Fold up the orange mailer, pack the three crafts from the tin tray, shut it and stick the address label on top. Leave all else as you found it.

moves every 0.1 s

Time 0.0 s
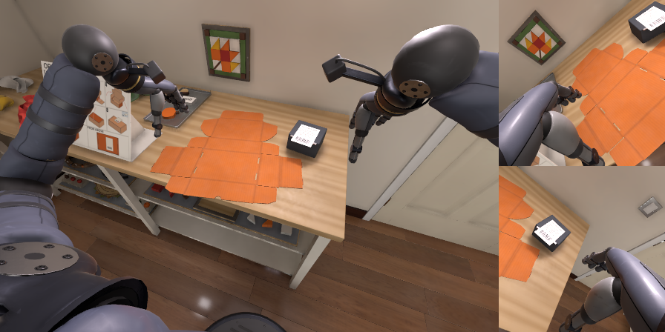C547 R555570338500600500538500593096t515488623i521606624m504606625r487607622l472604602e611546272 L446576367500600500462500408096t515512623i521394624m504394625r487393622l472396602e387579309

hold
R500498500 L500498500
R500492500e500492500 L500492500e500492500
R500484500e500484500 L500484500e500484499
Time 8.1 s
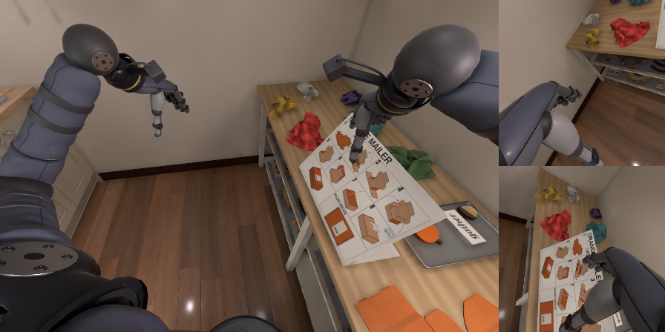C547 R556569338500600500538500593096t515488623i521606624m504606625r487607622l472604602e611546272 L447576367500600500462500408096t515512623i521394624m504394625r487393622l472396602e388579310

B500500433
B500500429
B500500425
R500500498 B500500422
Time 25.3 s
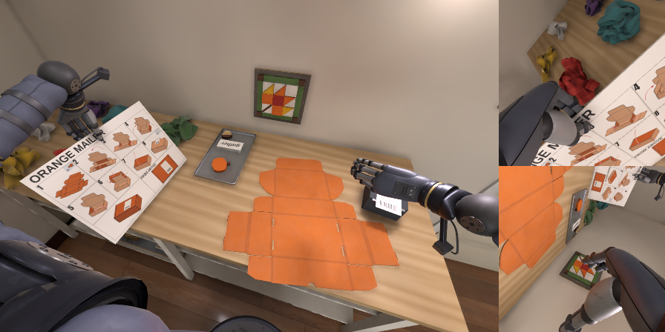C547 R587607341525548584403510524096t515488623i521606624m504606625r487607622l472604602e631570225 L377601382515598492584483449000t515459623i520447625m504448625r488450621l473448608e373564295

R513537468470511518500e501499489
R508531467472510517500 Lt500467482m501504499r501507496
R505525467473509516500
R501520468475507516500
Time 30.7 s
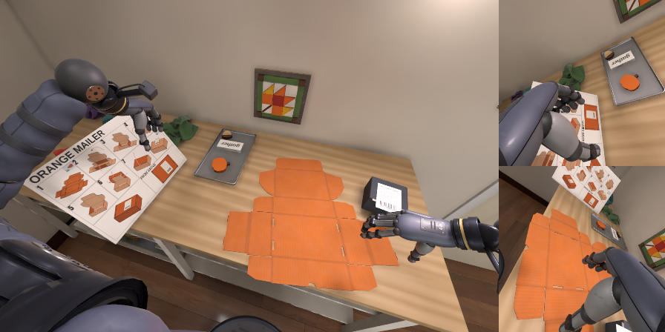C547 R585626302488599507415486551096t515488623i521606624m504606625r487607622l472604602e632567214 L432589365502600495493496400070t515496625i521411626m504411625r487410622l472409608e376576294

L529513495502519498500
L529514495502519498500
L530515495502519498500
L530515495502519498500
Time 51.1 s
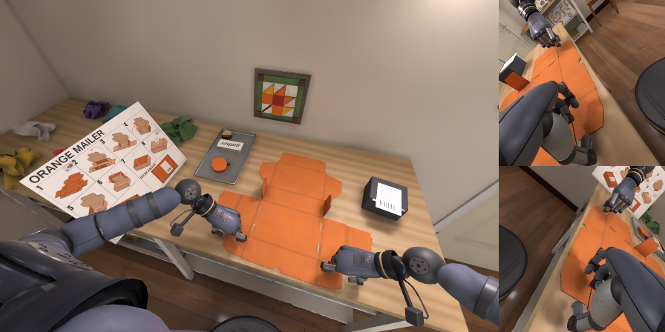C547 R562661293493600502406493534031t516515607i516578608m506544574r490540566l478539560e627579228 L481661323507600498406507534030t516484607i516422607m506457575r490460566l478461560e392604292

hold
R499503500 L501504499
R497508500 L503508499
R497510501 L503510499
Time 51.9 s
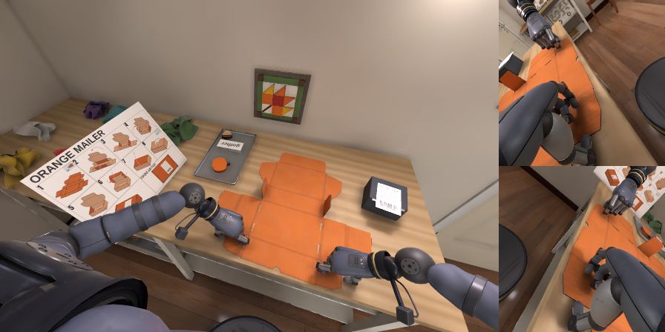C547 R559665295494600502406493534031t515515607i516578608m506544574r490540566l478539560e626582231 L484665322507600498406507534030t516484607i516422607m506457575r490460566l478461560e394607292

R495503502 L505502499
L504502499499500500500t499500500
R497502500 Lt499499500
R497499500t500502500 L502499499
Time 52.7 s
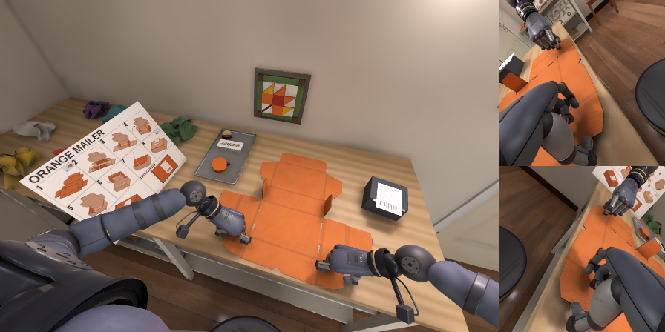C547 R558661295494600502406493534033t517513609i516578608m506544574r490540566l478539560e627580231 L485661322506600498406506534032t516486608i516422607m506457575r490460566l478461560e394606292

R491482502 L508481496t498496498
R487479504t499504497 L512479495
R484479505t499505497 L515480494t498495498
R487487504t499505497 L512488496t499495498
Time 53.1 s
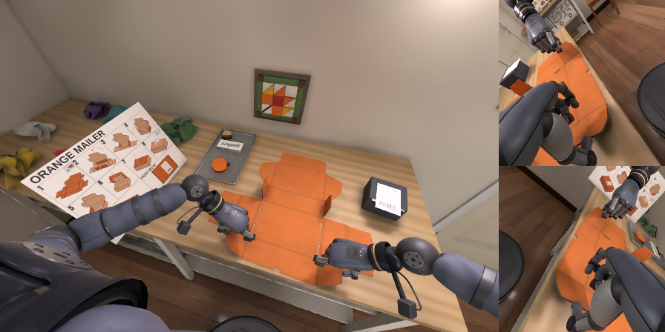C547 R555653296494600502406494534031t516515607i516578608m506544574r490540566l478539560e627577233 L488653320506600498406506534031t516486607i516422607m506457575r490460566l478461560e395605295

Rt499504498 Lt499496498
Rt499503499 L503502499
R497503501t499502499
Rt499501499
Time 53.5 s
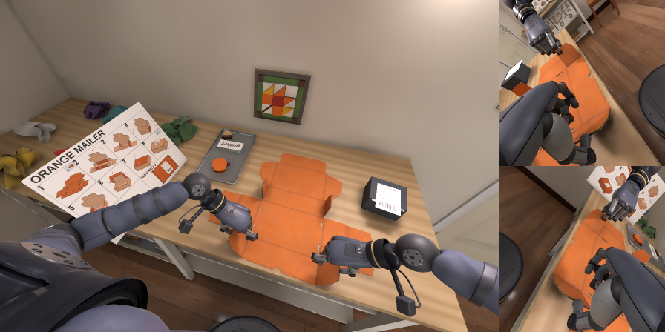C547 R554652297494600502406494534029t516517606i516578608m506544574r490540566l478539560e628577233 L489651320506600498406506534028t516483606i516422607m506457575r490460566l478461560e396605296

R496503501 L504503499
R492501503t498500499 L509501497t499499499
R487499505500501501500 L515499496499499499500t499500500
R484500508500507503500 L519500496498493497500
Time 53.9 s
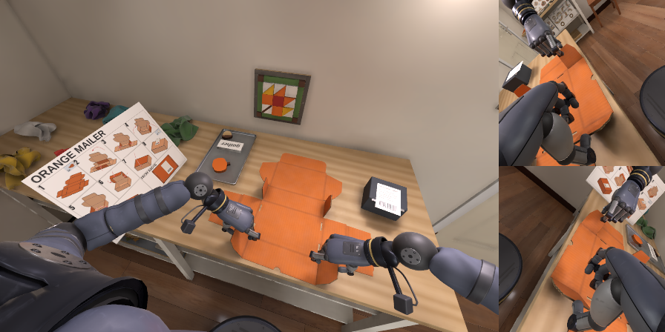C547 R552650298494600503407494535030t516516607i516578608m506544574r490540566l478539560e627577235 L492650320506600498406506533029t515483606i516422607m506457575r490460566l478461560e397606297

R482504511500513505500t499500500 L521504497497488495500
R483508511501513506500 L520509498496487495500
R485512510501511506500 L517513499496489496500t500501500
R489515509500510505500t500497501 L514515501497490497500t501504501
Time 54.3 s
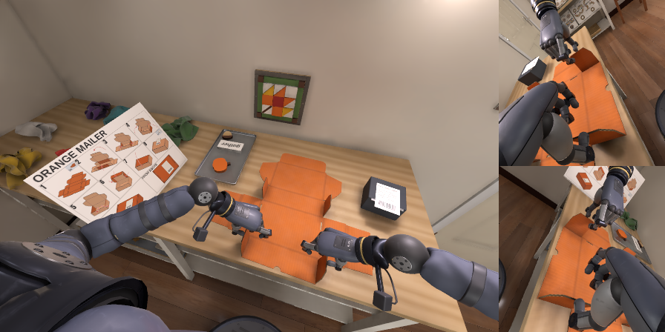C547 R545647302490599507415488552026t515520605i516578608m506544574r490540566l478539560e627579238 L500647319512599498402512516024t514479605i516422607m506457575r490460566l478461560e400610295

R491517509499509504500t500495502 L512516502497490497500t501506502
R492517509500510504500t499491502 L511516503497490497500t500510503
R492514509501511505500t499490502 L512512502498489496500t500511502
R491502506502511504500t500496501 L512502499499489496500
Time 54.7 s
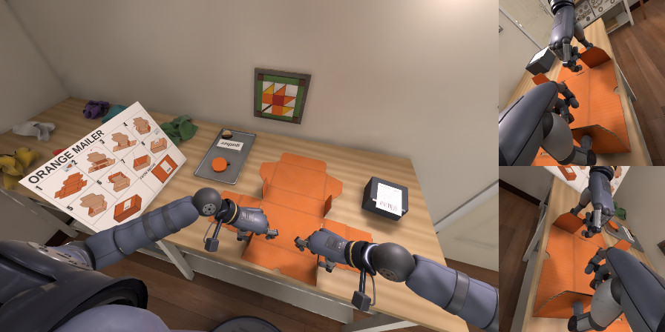C547 R541651303486599508423484562031t515515607i516578608m506544574r490540566l478539560e623586234 L504651317515599496401515502031t515485607i516422607m506457575r490460566l478461560e402614287

R490501503502511503500t500498500 L510500496500489496500
R491503503502511503500 L509503497500489496500
R493506505502511503500t501500499 L508506499500489497500t501500499
R495508506502512502500t501501499 L507508501500488497500t501499499
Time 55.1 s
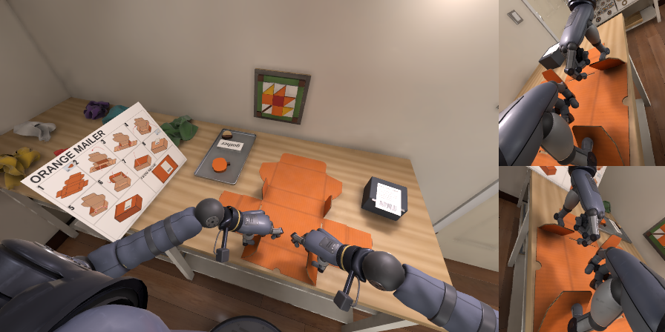C547 R537653306483598513437479575034t515513608i516578608m506544574r490540566l478539560e619595230 L509653317521598499404521483034t516488608i516422607m506457575r490460566l478461560e404619281

R495509505502512502500t501502499 L507508501501488497500t501498499
R495509504503513502500 L507509500501487497500t500498499
R496510504503514501500t501501499 L506510500501486497500t500498499
R497512503503513501500e481524484 L505512500501487497500
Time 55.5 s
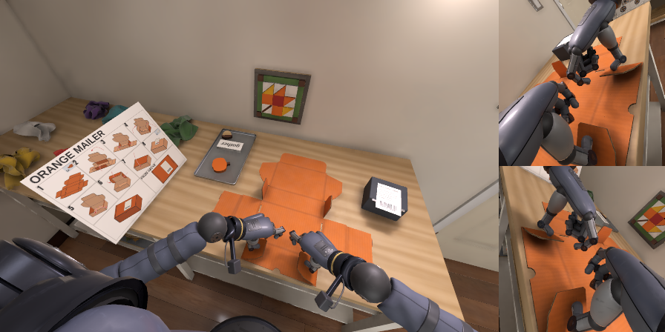C547 R535657309483597520454475585031t516515607i516578608m506544574r490540566l478539560e612606224 L512657317526597505410526465031t516485607i516422607m506457575r490460566l478461560e408624270

R497513503502510501500 L504513500501490498500
R497513502501506501500 L504513500
R497509501501501500500 L503509500
R500498500500498499500 L499498500500502501500
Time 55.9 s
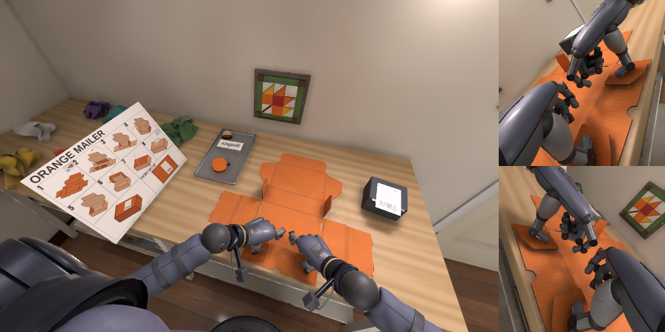C547 R534661310484596524462472588030t515516607i516578608m506544574r490540566l478539560e607612221 L514661318527596508414528457030t516484607i516422607m506457575r490460566l478461560e412626264

R503491499499495499500t501500500 L496491501500505501500
R505486498498489499500 L494485502500510502500
R506485495498484498500 L492485500499515503500
R507487494497482497500t500499500 L491487499499518504500t499500500
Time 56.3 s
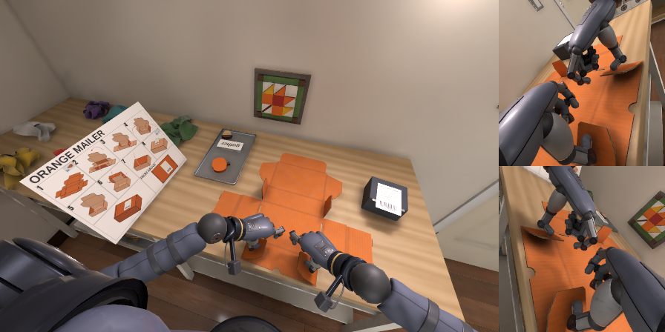C547 R536656308484597519449475582030t516516607i516578608m506544574r490540566l478539560e615603225 L511656317524597504408524470030t516484607i516422607m506457575r490460566l478461560e406622273

R507489494497482497500 L491489500499518504500
R508492495497485498500 L491492500499515503500
R508494495498489498500 L491495500500512503500
R508496494498490498500 L491497500500510503500
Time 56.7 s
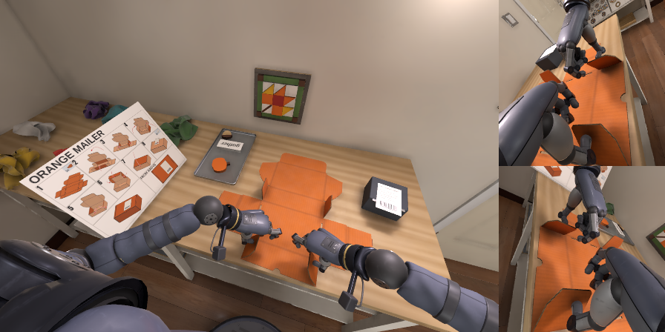C547 R539652305484598512431481570031t516515607i516578608m506544574r490540566l478539560e622590232 L507652317519598498402519492030t515484607i516422607m506457575r490460566l478461560e402615286

R508497494498489498500 L491497501500510502500t501500500
R509498494499488497500 L489498502501512502500e496492511
R510499493499488497500 L487499502501512503500
R511500493498488497500 L487500501501512504500
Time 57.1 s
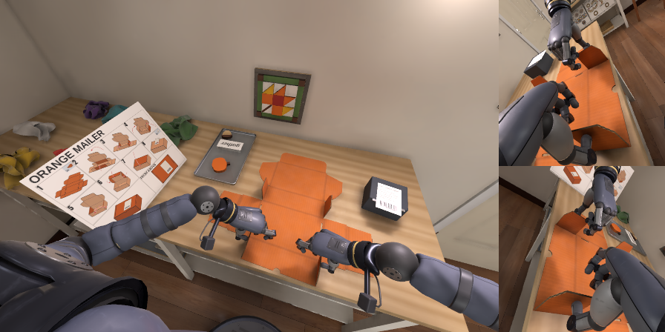C547 R542651303486599508420484559031t516515607i516578608m506544574r490540566l478539560e625580236 L503651317516599497401516507030t516484607i516422607m506457575r490460566l478461560e400611291

R512500496498488496500e503483510 L488500503501513504500
R513499507499487496500 L495499514501513503500
R514497520499487496500 L502497526501512503500
R516496529499490497500 L506496533501510503500
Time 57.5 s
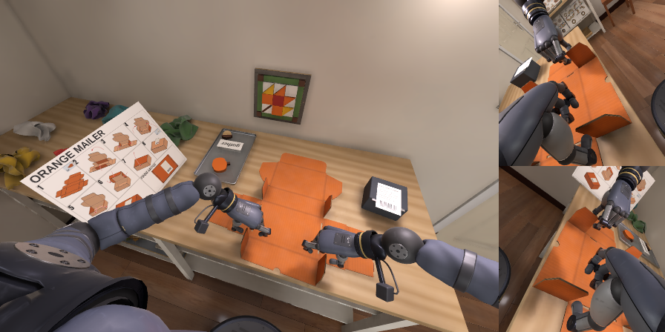C547 R549651305492600504409491541031t516515607i516578608m506544574r490540566l478539560e626575242 L499650323509600497405510528030t516484607i516422607m506457575r490460566l478461560e403609299

R519497531499492498500 L504497536501507503500
R525501521 L493502532
R532506509 L480506527501501500500
R541511500 L469511526
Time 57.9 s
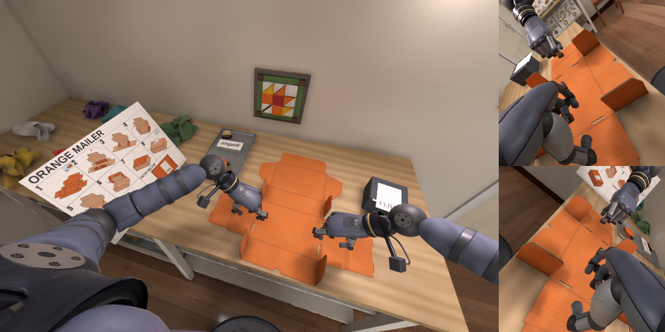C547 R560651314493600502406493534031t516515607i516578608m506544574r490540566l478539560e624576244 L496651337507600497406507534030t516484607i516422607m506457575r490460566l478461560e407607305

R548514497e505503483 L461515528
R551517495e505501483 L458517529
R550517495e503503486 L458516528
R545515495e501505490 L462515524
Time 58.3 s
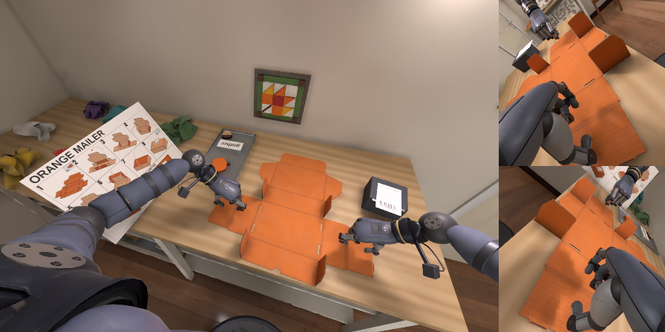C547 R582658312493600502406493535031t516515607i516578608m506544574r490540566l478539560e626578237 L479658350507600497406508534030t516484607i516422607m506457575r490460566l478461560e402604305

R536512496e500504494 L469512519
R519507497 L483506510
R505502499
hold
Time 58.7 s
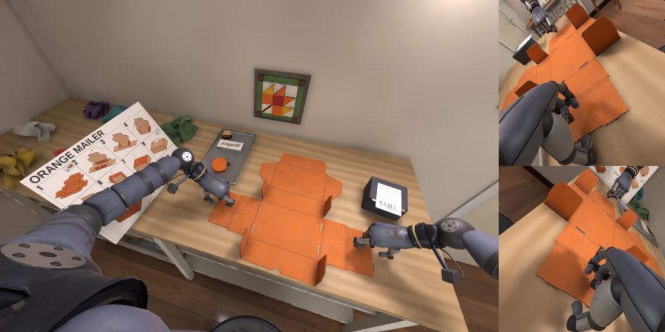C547 R592661311493600502406493535031t516515607i516578608m506544574r490540566l478539560e626579235 L470661355507600497406508534030t516484607i516422607m506457575r490460566l478461560e401603305

hold
L500500500
hold
R500500501 L500501501
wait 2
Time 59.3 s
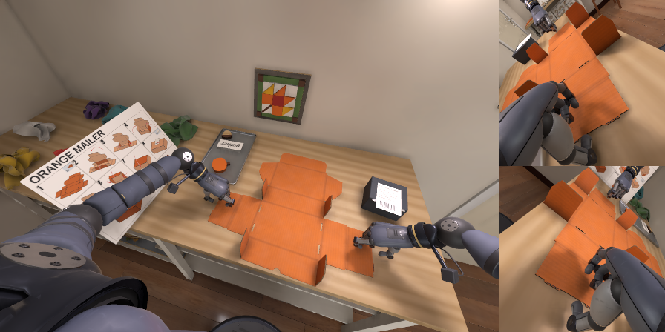C547 R592661311493600502406493535031t516515607i516578608m506544574r490540566l478539560e626579236 L470661356507600498406507534030t516484607i516422607m506457575r490460566l478461560e402603305

L501500500
R498504500 L502504499
R497508500 L502508498
R496510500 L503510497
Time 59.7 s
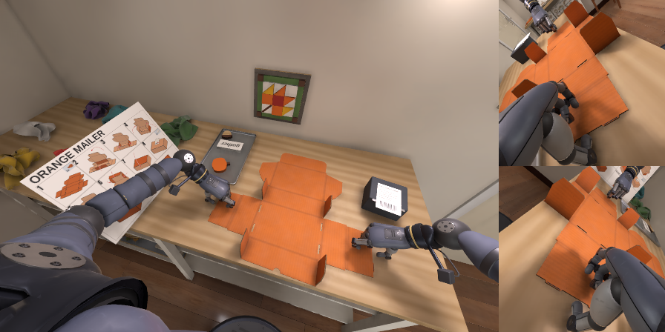C547 R591664311493600502406493535031t516515607i516578608m506544574r490540566l478539560e625580236 L471664355507600498406507534030t516484607i516422607m506457575r490460566l478461560e402604305

R496508501 L503508498
R496505501 L504505498
R495503501t499500500 L505503498
R494503501 L506503498
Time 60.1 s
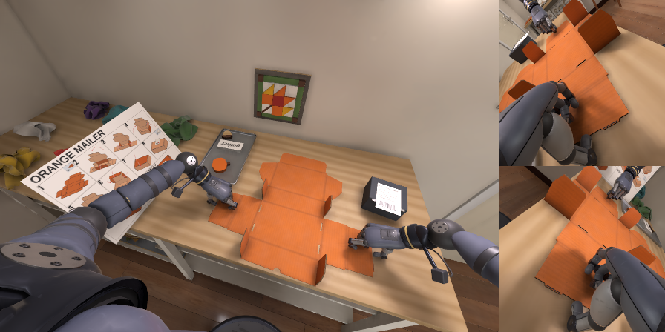C547 R589665312494600502406493535031t516515607i516578608m506544574r490540566l478539560e625581238 L473665355507600498406507534030t516484607i516422607m506457575r490460566l478461560e404605305

R495503502 L505503498t499501500
hold
R497502501 L503502498
R497499501 L503499499
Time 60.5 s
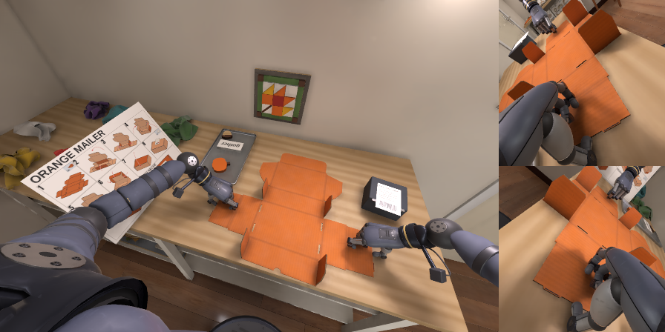C547 R589665312494600502406494535032t516514607i516578608m506544574r490540566l478539560e625581238 L474665354506600498406506534031t516486607i516422607m506457575r490460566l478461560e404605305

R497495501t500502500 L503495499t500499500
R497490501 L503490499
R496486500t499503499 L503487498t500497499
R494483501 L505483498
